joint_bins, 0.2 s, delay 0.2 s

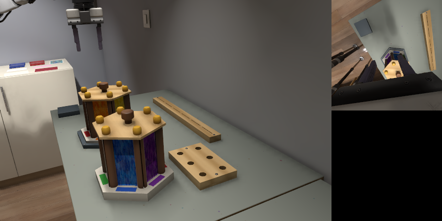R joints -92 104 69 117 67 101 63, 578 199 265, -1 -1 -100, 100 -5 -1, 60. Torso joints 628. Base. Camera 551 -798 388, 25 90 -35, 96 -29 -5

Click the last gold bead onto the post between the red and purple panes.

128 128 128 128 128 128 128 139 128 128 128 128
